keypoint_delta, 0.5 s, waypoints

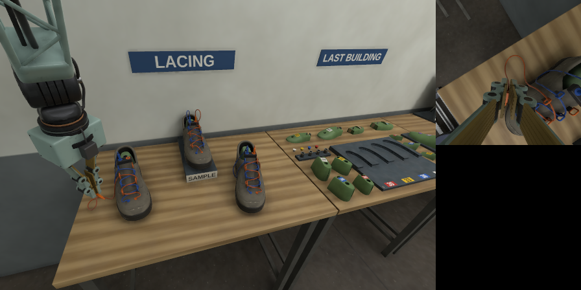R -367 463 420, -13 99 10, 40 -4 92, 5. Camera 585, 2 56 83, 100 -3 0

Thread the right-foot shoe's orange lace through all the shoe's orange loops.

R525461526477494488454494482
